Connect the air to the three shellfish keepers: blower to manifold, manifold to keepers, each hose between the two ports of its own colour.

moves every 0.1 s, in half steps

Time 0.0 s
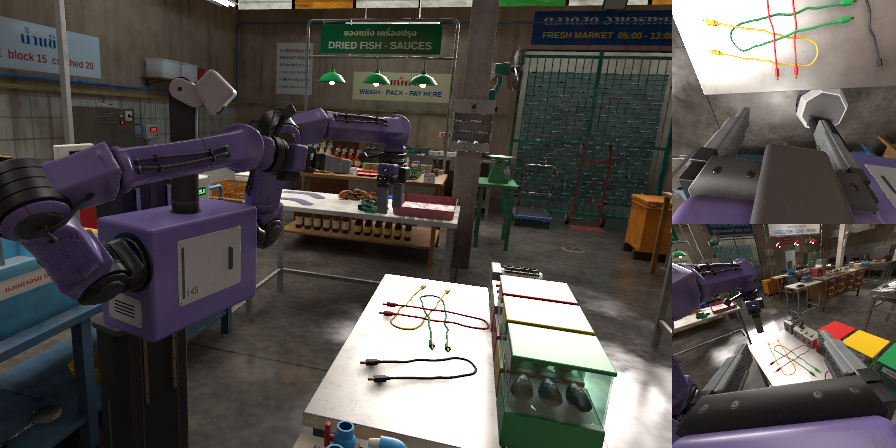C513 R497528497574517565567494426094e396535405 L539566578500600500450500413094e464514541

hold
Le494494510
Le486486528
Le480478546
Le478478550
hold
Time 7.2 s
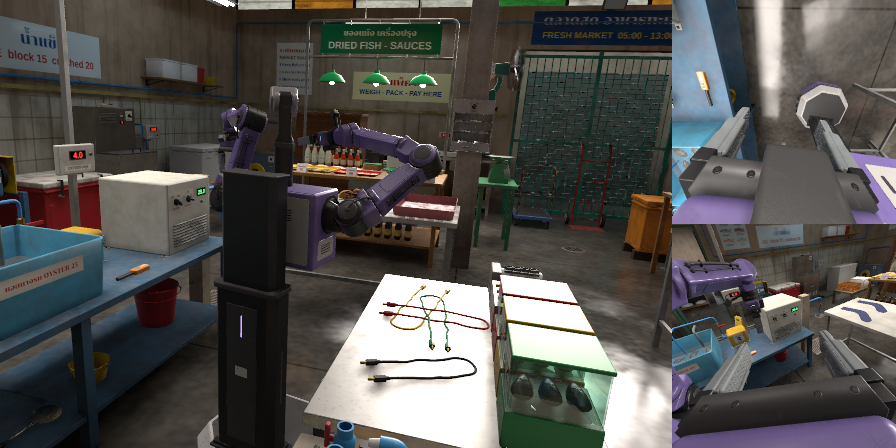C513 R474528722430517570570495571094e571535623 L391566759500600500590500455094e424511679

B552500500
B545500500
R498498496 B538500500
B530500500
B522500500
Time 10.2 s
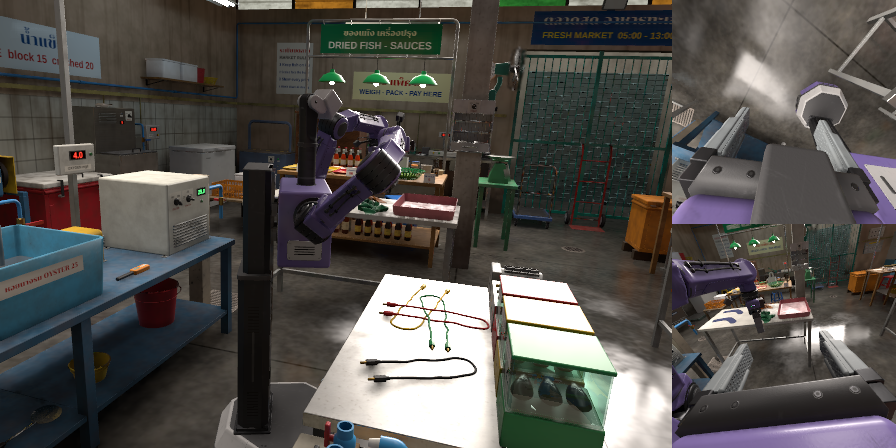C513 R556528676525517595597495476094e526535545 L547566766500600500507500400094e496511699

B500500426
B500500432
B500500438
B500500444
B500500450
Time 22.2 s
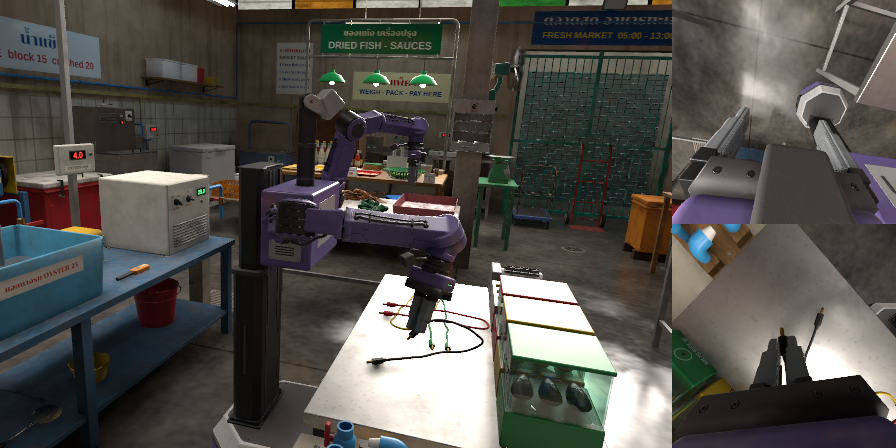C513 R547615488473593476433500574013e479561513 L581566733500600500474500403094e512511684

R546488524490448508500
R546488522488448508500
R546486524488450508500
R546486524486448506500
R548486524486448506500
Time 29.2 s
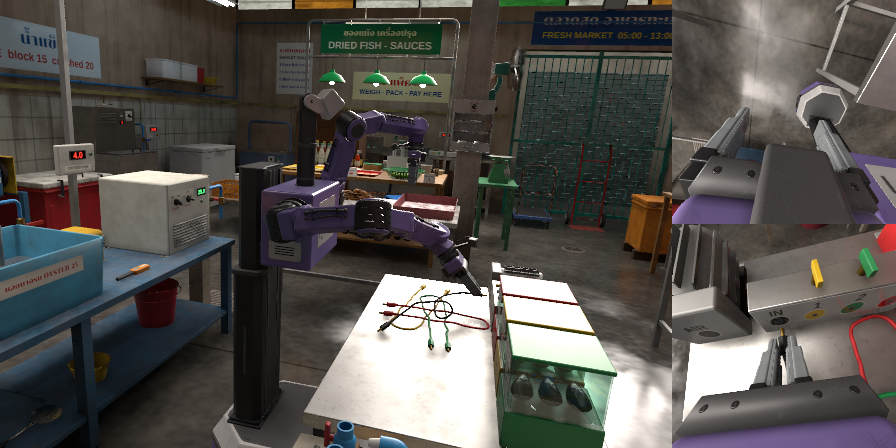C513 R614631593564575481472500404013e525564544 L581566733500600500474500403094e513511684

hold
hold
hold
hold
hold
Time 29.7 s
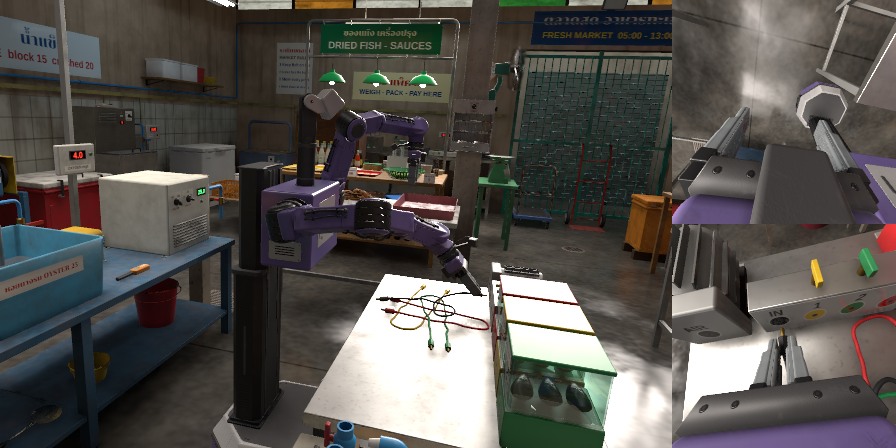C513 R614631593564575481472500404013e525565544 L581566733500600500474500403094e513511684

hold
hold
R506498498
R512496498
R518496496500498498500
R522496496
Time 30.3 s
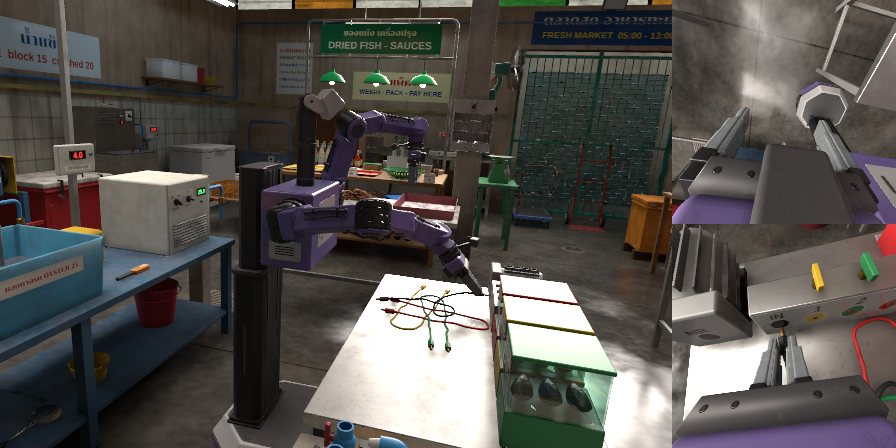C513 R616630593564575481472500404013e525565545 L581566733500600500474500403094e513511684

R528498494
R532498492500500498500
R536498488
R540498488498500496500
R536498488498500494500
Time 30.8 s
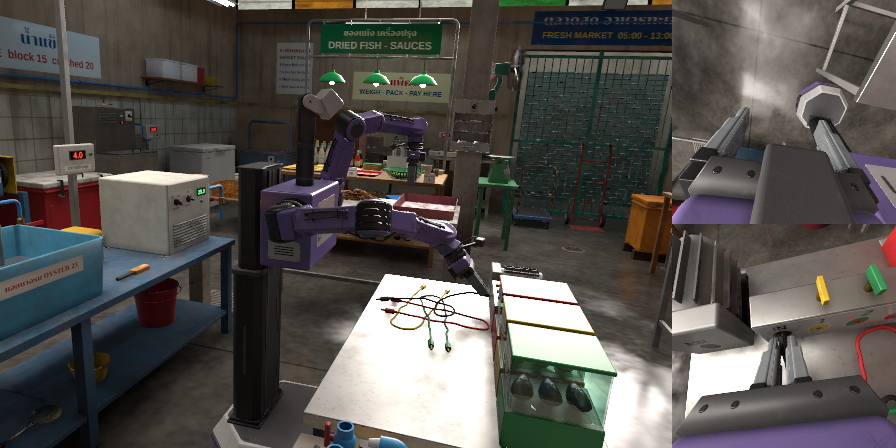C513 R619630592563575482472500404013e527566546 L580566734500600500474500403094e512511684

hold
hold
R524500492
R510500496500500496500
R496500500500500498500
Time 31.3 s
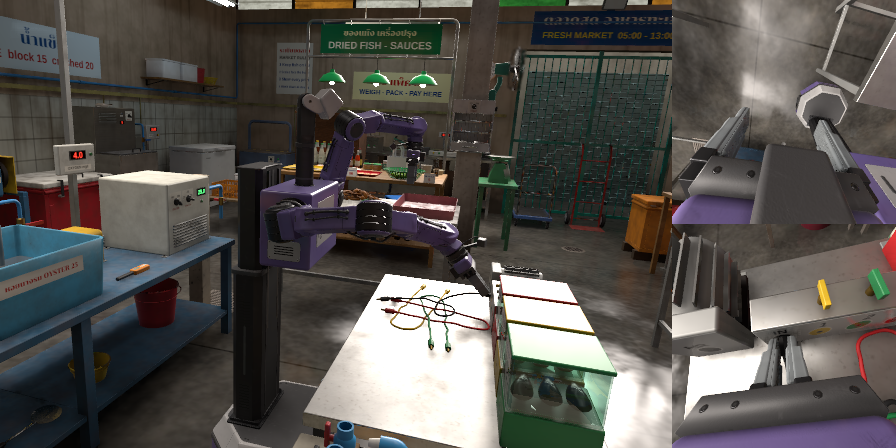C513 R620630592564575482472500404013e527566547 L580566734500600500474500403094e512511685

R494500500
hold
hold
hold
hold
hold
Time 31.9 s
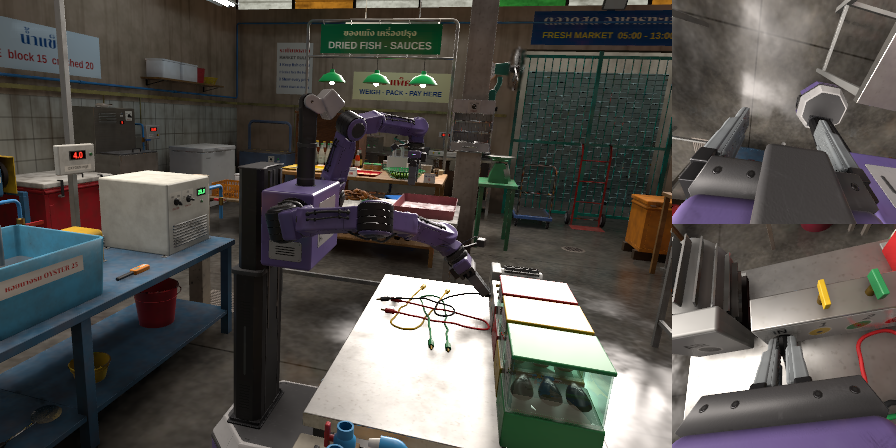C513 R620630592564574482473500404013e527566546 L581566733500600500474500403094e513511685

R494500502500500502518
hold
hold
hold
R494490502500500500506
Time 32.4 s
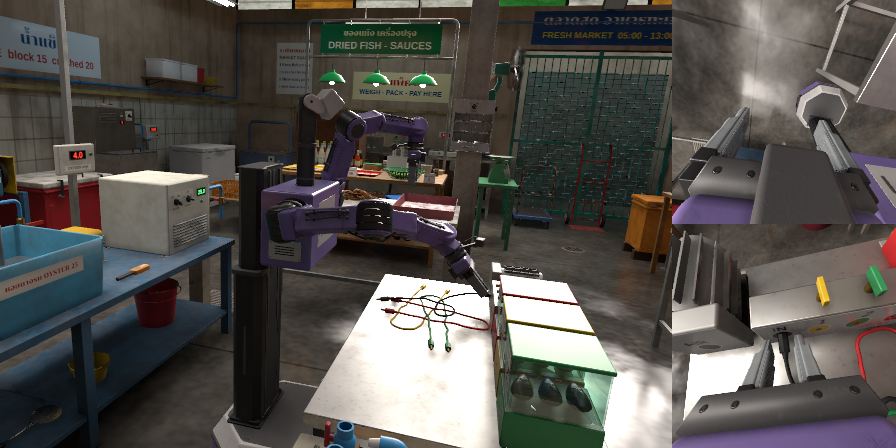C513 R619630592564575482473500404031e526566546 L581566733500600500474500403094e512511684

R480470506
R464450510500494500507
R450438514500484500500
R448444514500472500500
R454462512500462500500
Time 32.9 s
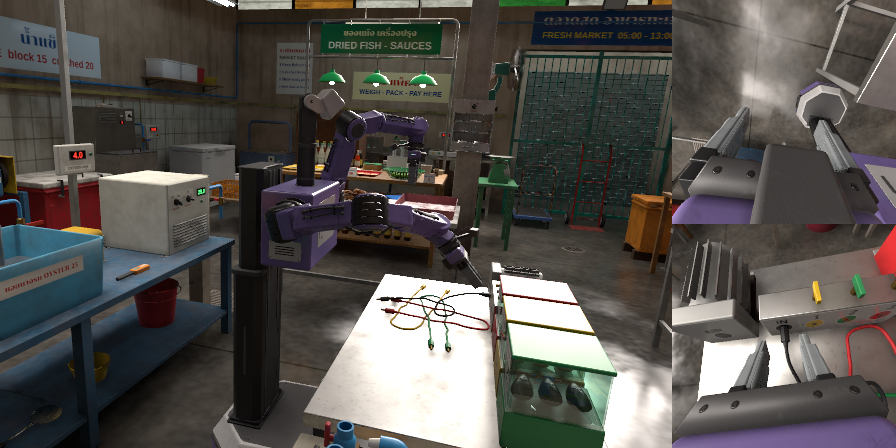C513 R614623593565575484477500403044e522561542 L581566734500600500474500403094e513511685

R462482508500456500500
R468494506500452500500
R470498506500450500500
R470500506500450502500
R470500506500450502500
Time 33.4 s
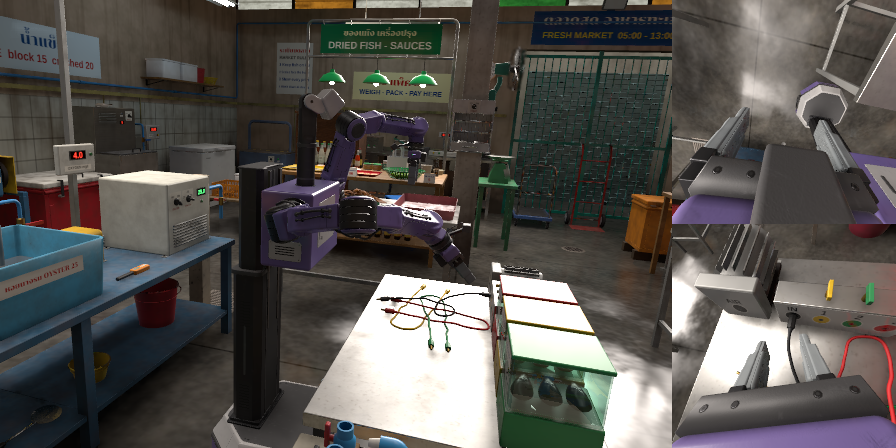C513 R606620595566575506510500400044e514562532 L581566733500600500474500403094e513511685

R470500506500450500500
R470500506500448500500
R468500504500448500500
R468502504500448502500
R466502504500450504500
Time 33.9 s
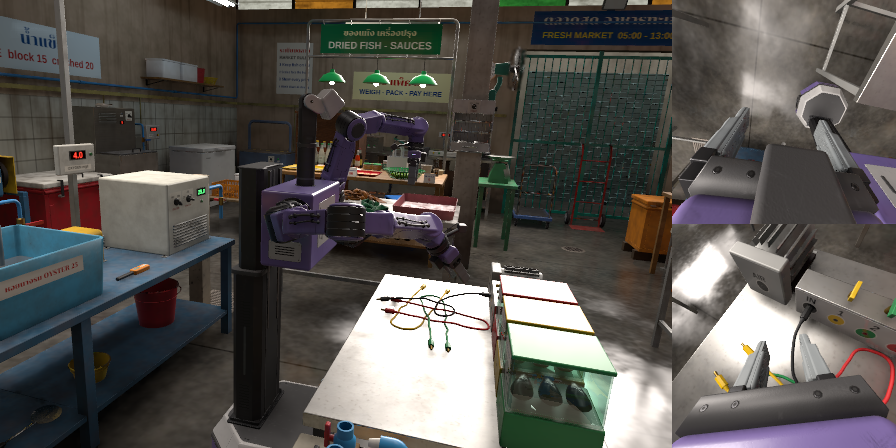C513 R600620596560575528543499410044e507564524 L581566733500600500474500403094e513511685

R468502504498450504500
R466500504496450506500
R466500504494448508500
R464502502492448510500
R464502502492448510500
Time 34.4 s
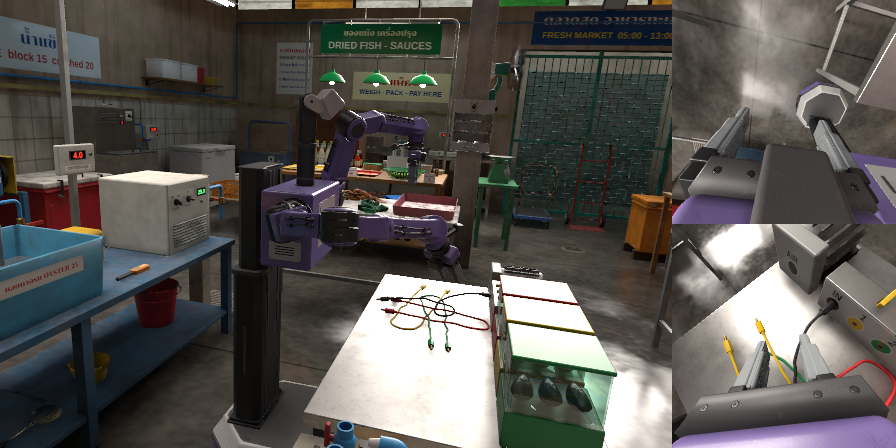C513 R594620597544578543570500429044e504567522 L581566733500600500474500403094e513511685

R464502500490448508500
R464502500490448508500
R464502500490448506500
R464502500490448506500
R464502498488450504500
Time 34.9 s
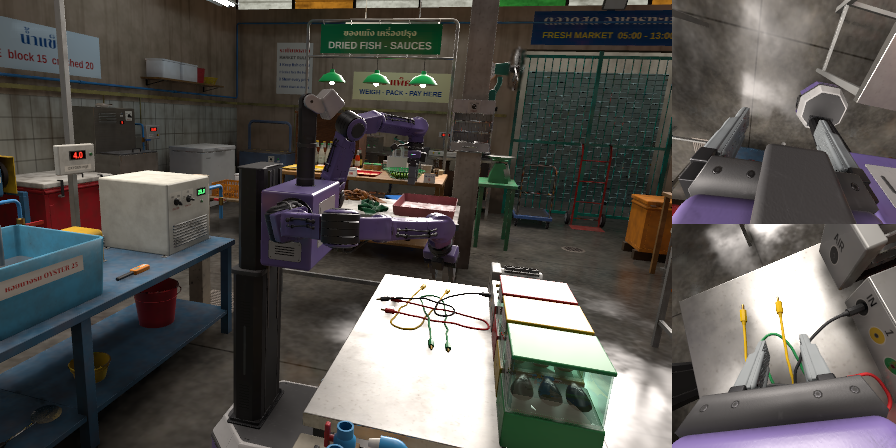C513 R587621597524583550590500457044e504567522 L581566733500600500474500403094e513511684

R464502498488450504500
R464502496488450504500
R464500496488448504500
R464500496486448502500
R464502494486448502500
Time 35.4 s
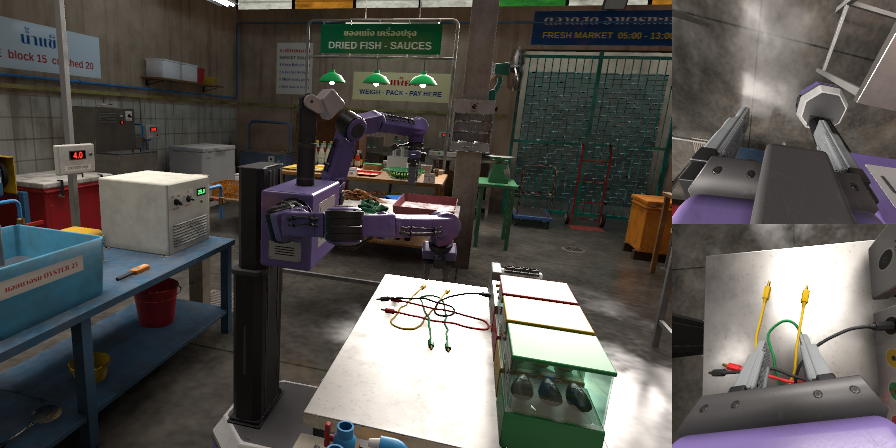C513 R580621596505588548599500489044e507566524 L581566733500600500474500403094e513511684

R466502494486450500500
R466502494488450500500
R466502494488450498500
R466502494490450498500
R466500494492450498500
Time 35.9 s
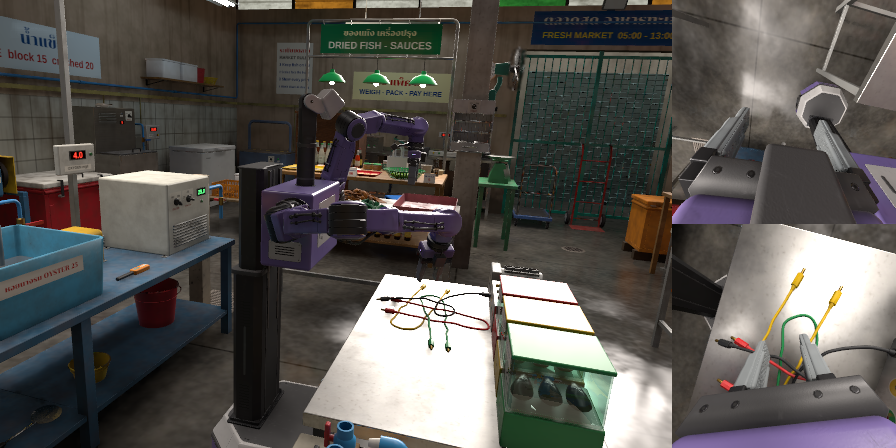C513 R573621595491591540597499523044e509563526 L581566733500600500474500403094e513511684

R468500494494450500500
R468500494496448500500
R468500494498448500500
R466500496500448500500
R466500496500450500500
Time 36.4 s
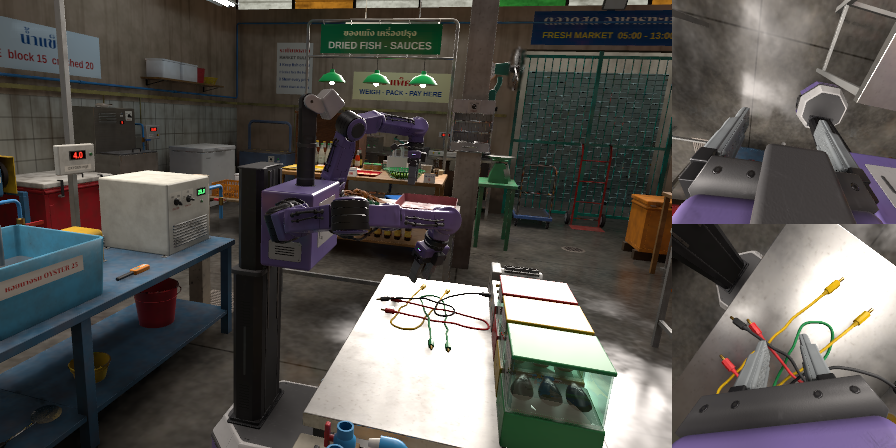C513 R567621593480592532584499555044e510561528 L581566733500600500474500403094e513511684

R466500494500450500500
R466502494500450502500
R464504492502450504500
R460510494506452510500
R454516494512456516500
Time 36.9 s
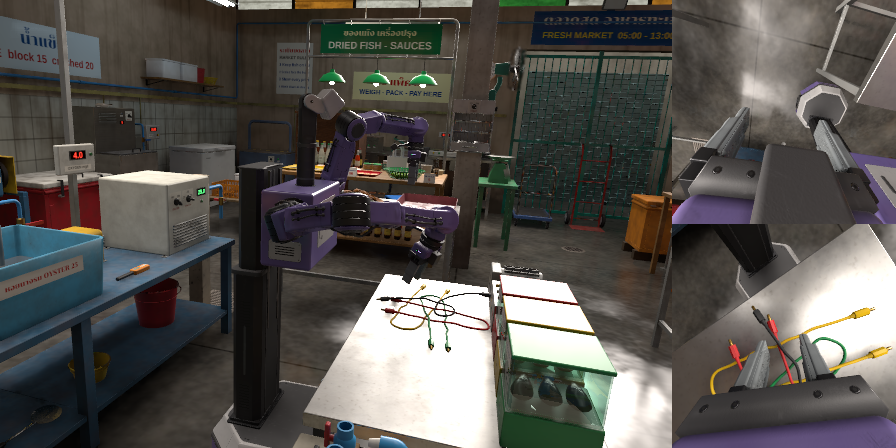C513 R561622592470592525564500577044e511559529 L581566733500600500474500403094e513511684

R448524496516460524500
R444530496518466532500
R444534496518470534500
R446538496516476532500
R456532496512482526500
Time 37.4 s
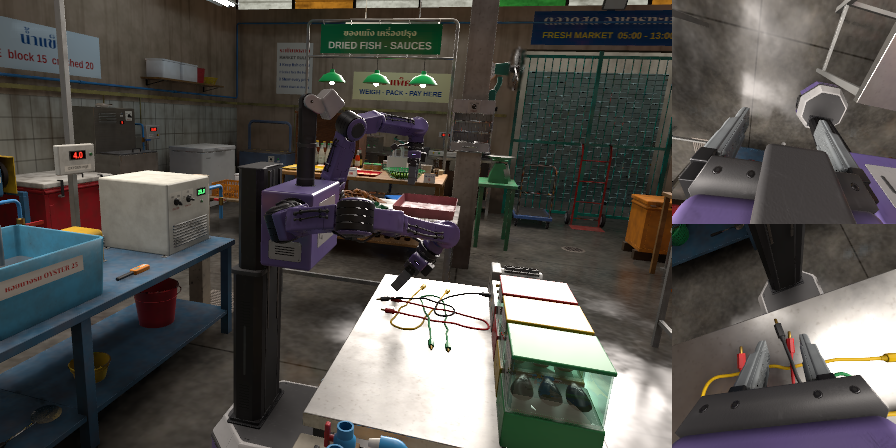C513 R551627591449582524542500591044e513563530 L581566733500600500474500403094e512511684

R472522498
R486510498
hold
hold
hold
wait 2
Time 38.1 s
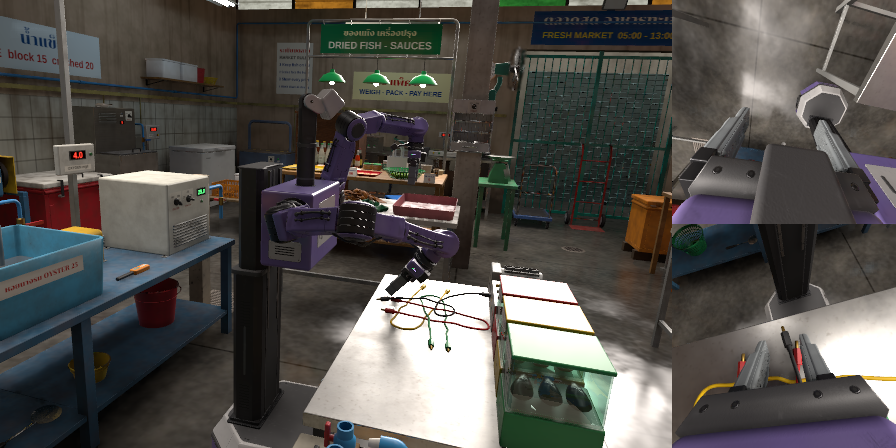C513 R546630591440576524537500593044e514564531 L581566733500600500474500403094e513511684

hold
hold
R494504504498494496494
R488510506498490494484
R480514510496484490500
R476518512496480488495
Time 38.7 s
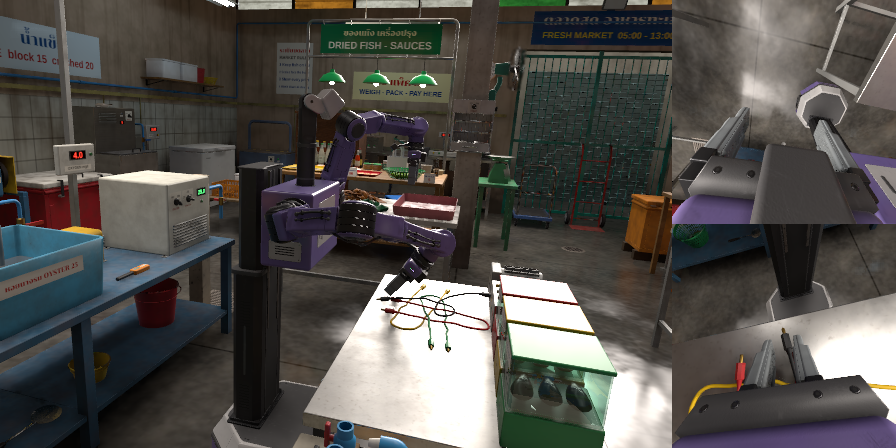C513 R545632592441579520532500595022e514564531 L581566733500600500474500403094e513511684

R476518512496480488500
R478518510496482490500
R482520508
R484520504498494496500
R488518496
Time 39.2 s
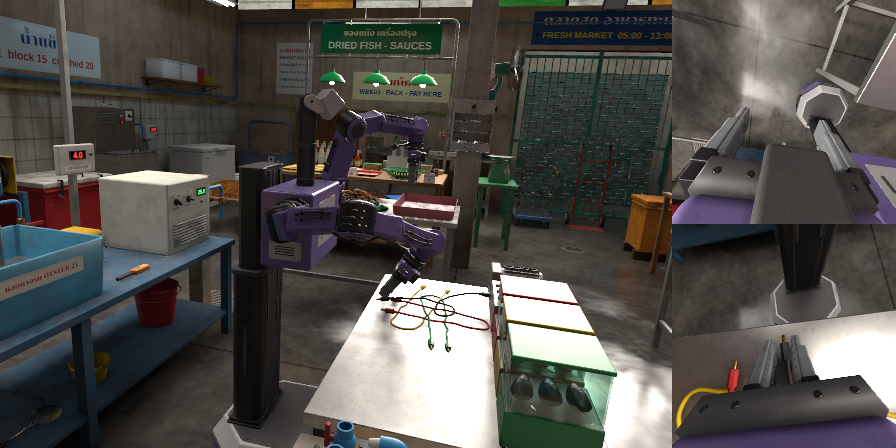C513 R541635593444582513523500597023e514564531 L581566733500600500474500403094e513511684

R492510486
R494504482
R494502480
R496506486
R500510490
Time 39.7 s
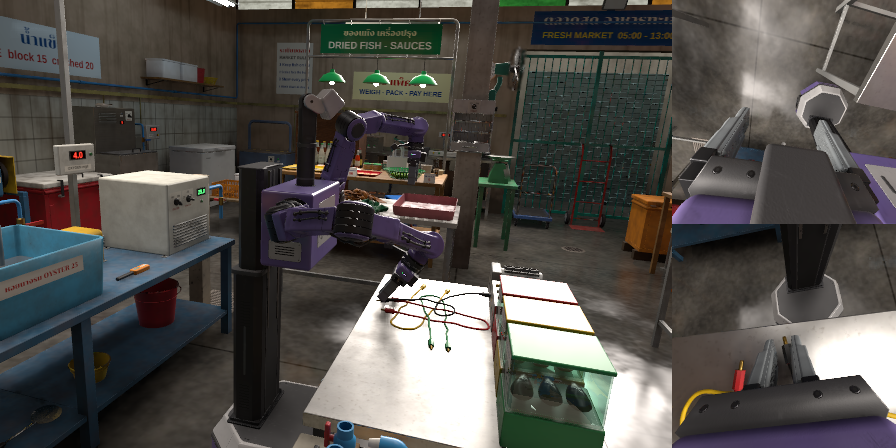C513 R540637591445582513523500597023e512564529 L581566733500600500474500403094e513511685

R512510494
R522506494
R522502494
hold
R506500498
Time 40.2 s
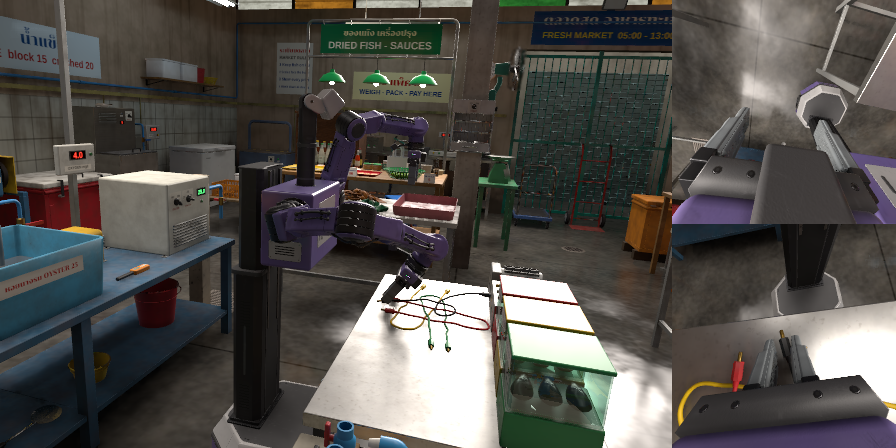C513 R543638589444582513523500597023e513565530 L581566733500600500474500403094e512511684

hold
hold
hold
R500500500500500500478
hold
hold
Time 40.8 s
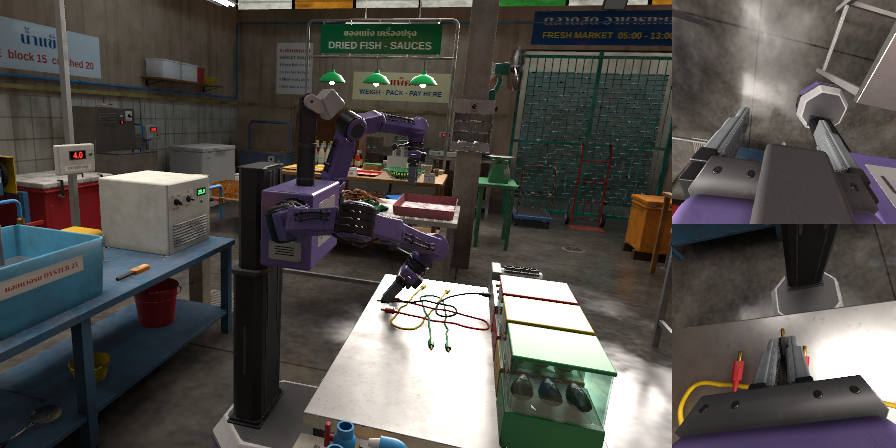C513 R543638589445582513523500597014e514565530 L581566733500600500474500403094e513511684

hold
R502490502498500494500
R510470506496504486500
R516456508494506474500
R522454510490508462500
R526458512488510456500
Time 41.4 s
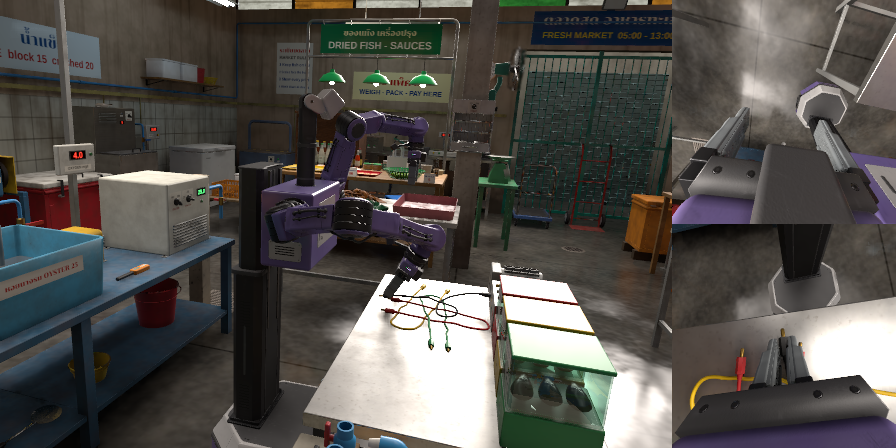C513 R545633590454588511525500597014e511561529 L581566733500600500474500403094e513511685

R530458514486512452500
R540454522488520460500
R552448536490530472500
R564454550494540484500
R576466561498546494500
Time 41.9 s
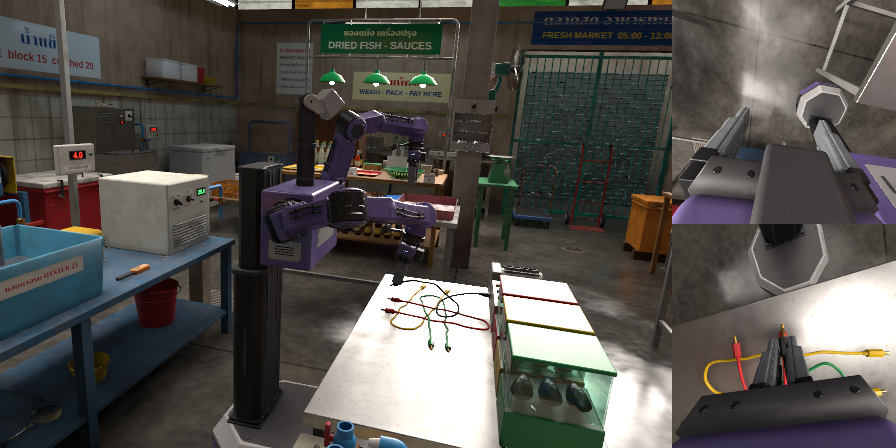C513 R551625594477597508536501593014e509556529 L581566733500600500474500403094e513511684

R580480567500548498500
R582490569502550500500
R582496569502552500500
R582500569502552500500
R584502569502552500500
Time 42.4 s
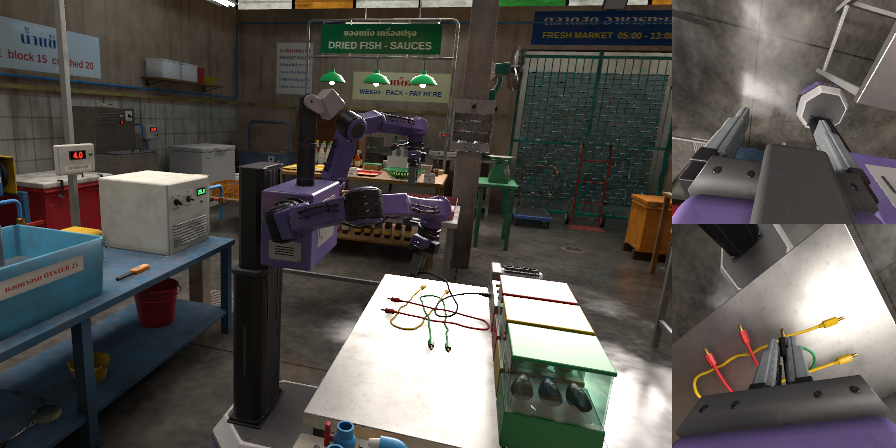C513 R567621607482597514564501576014e520557540 L581566733500600500474500403094e512511684

R584502569502552500500
R584500569502552500500
R582500567502552500500
R578500563502552500500
R574502559504552500500
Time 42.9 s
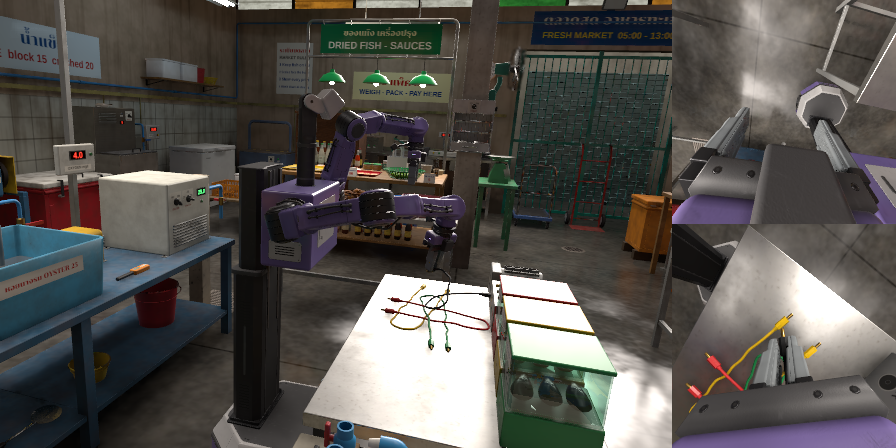C513 R584621621488597521588501547014e529560554 L581566733500600500474500403094e512511684

R570502554506552500500
R566502550510552500500
R560500544514552500500
R556500540516552500500
R550500534518552500500
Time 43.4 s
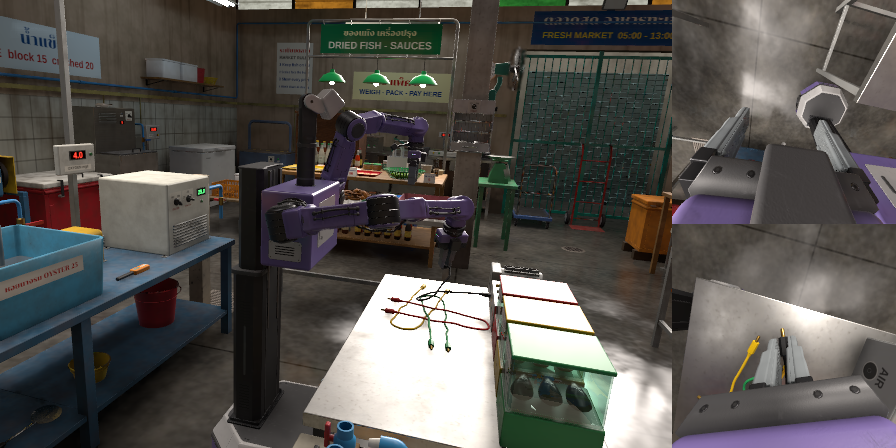C513 R596622630495596529598500517014e533564563 L581566734500600500474500403094e512511684

R544500528518550500500
R540500522518550498500
R534500516516550498500
R530500510516552496500
R524500504516552496500
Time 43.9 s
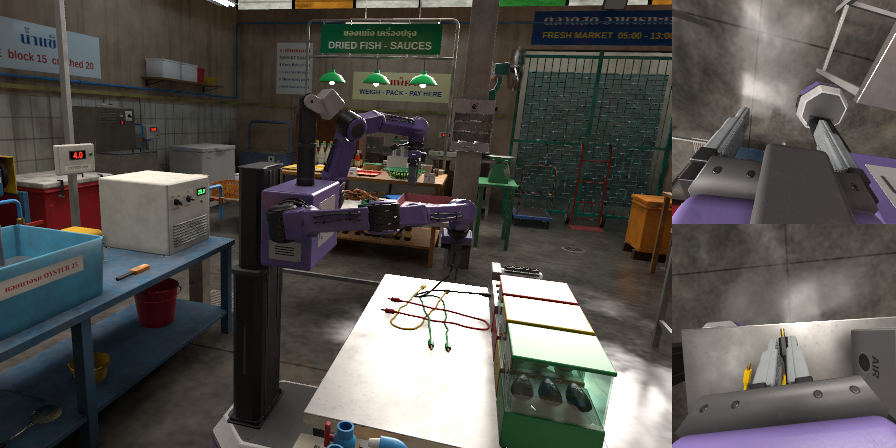C513 R604622636508591540598500480014e534568562 L581566733500600500474500403094e513511684

R520500498516550494500
R516500494516550494500
R514500492516550492500
R512500490514550492500
R512500490514550490500
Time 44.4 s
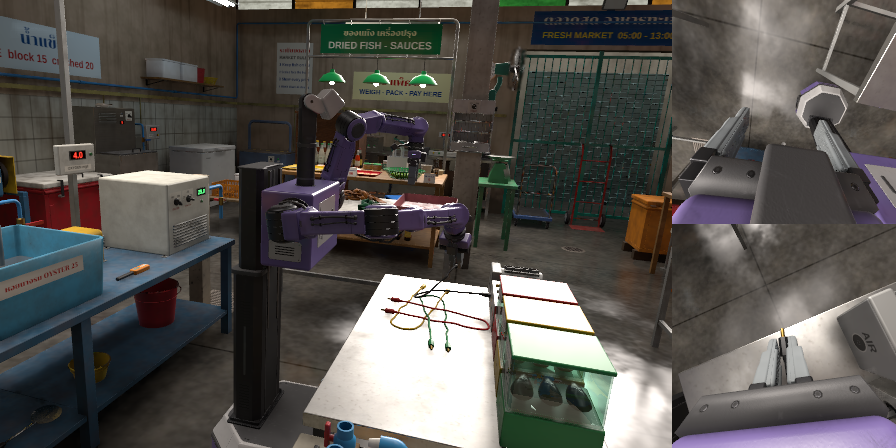C513 R608622635527586543586500448014e531569554 L581566733500600500474500403094e513511685

R510498490514550490500
R512498488514552488500
R512498486512552488500
R512498486510552488500
R510500484508552492500
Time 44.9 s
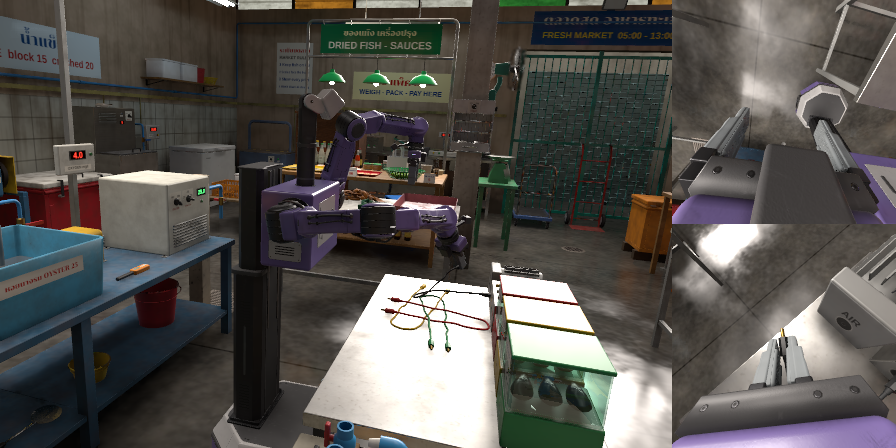C513 R610622632547580538563499422014e529567550 L581566733500600500474500403094e513511685

R510500484504552494500
R510500482502552496500
R508502482502552496500
R508502482502552498500
R506502482500552498500
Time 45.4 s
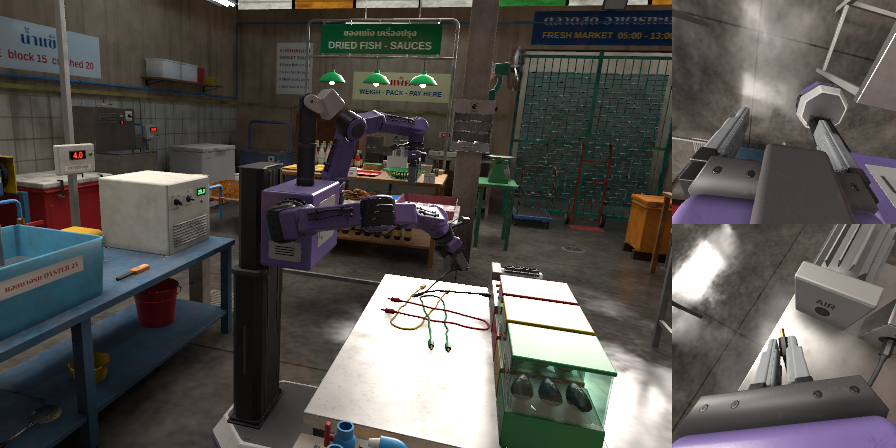C513 R612622629560577521533500406014e529563552 L581566733500600500474500403094e513511684

R508502480500552498500
R506500482500552498500
R506502480500552498500
R506504482500552498500
R508508480500550498500
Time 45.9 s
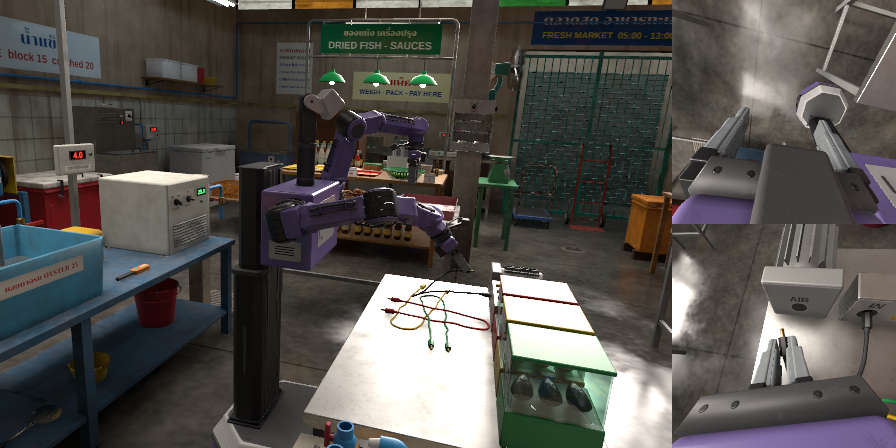C513 R613622626564577502503500400014e531560559 L581566733500600500474500403094e513511684

R516522480500546498500
R526538480500540498500
R536544482500530500500
R540540482500520500500
R536526486
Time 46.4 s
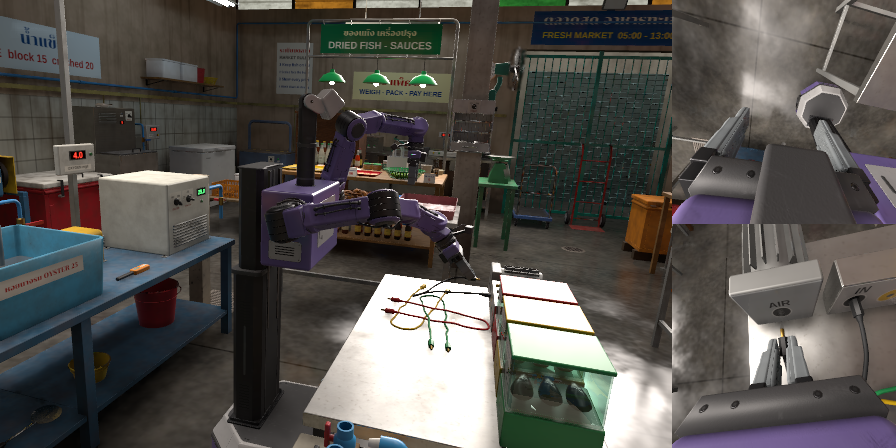C513 R619629622562576483474500403014e534563568 L581566733500600500474500403094e512511684

hold
hold
hold
hold
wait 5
R512498496498500498500
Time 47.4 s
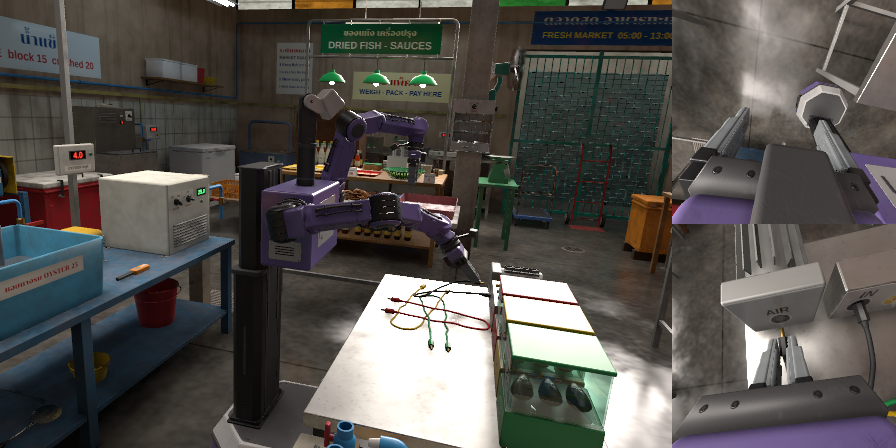C513 R621630621562576482472500404014e535565569 L581566733500600500474500403094e513511685

R522500494
R528500492498500496500
R528500492
R530498492
R532498490500500498500
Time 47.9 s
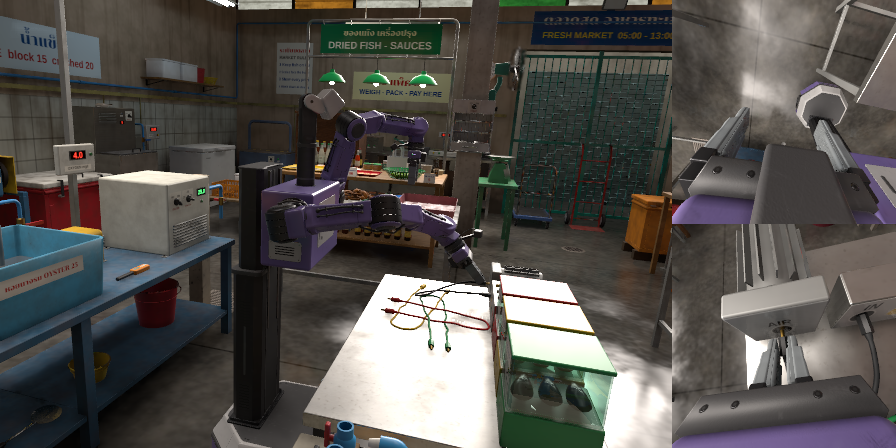C513 R626630619563575481472499404014e535567571 L581566733500600500474500403094e513511684

R536498488500500496500
R542498486
R538498488
R536498488498500492500
hold
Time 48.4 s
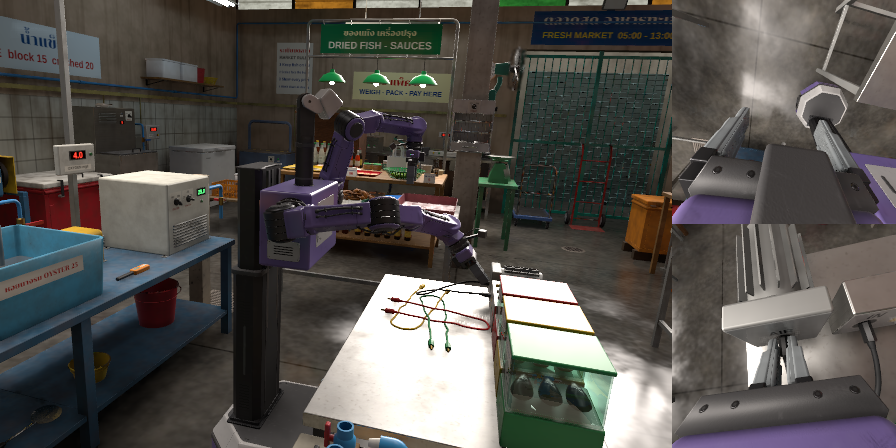C513 R629630619562576481472499404014e536568573 L580566734500600500474500403094e512511685

R524502492
R510502496500500496500
R498502498500500498500
R496502500
R496502500
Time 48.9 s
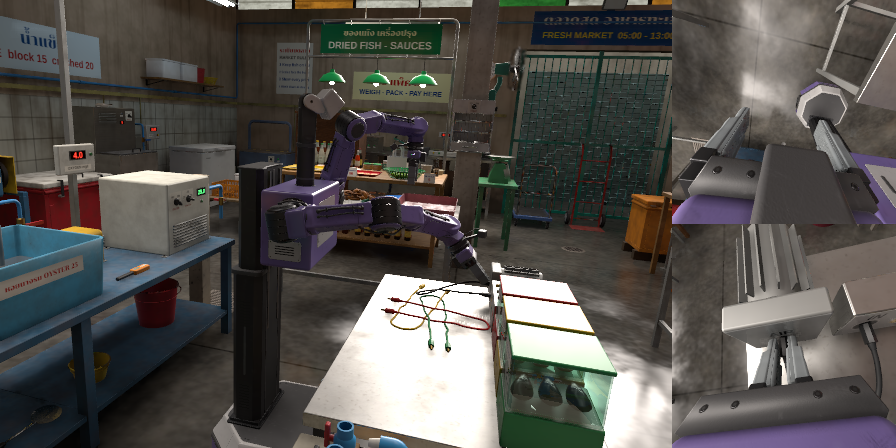C513 R629630619563575481472500404014e536568572 L581566734500600500474500403094e513511684

R496502500
hold
hold
hold
R496502500500500502517
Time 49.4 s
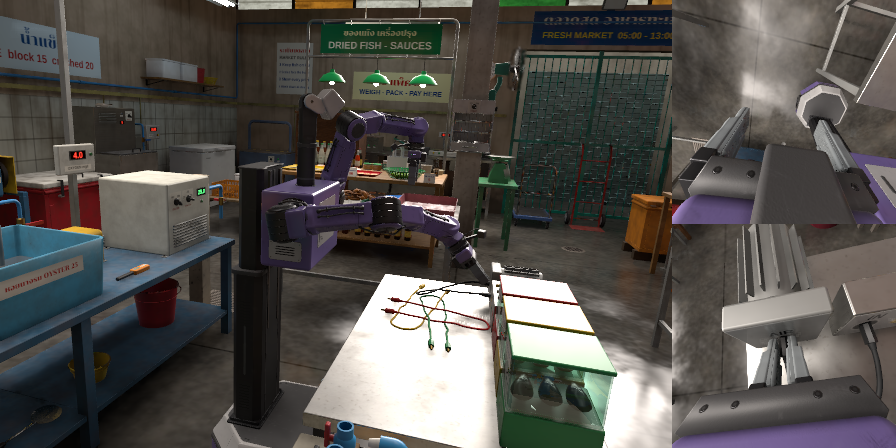C513 R629630619564575481472500404015e536568572 L581566734500600500474500403094e513511684

hold
hold
hold
R492488502500500500507
R480470506
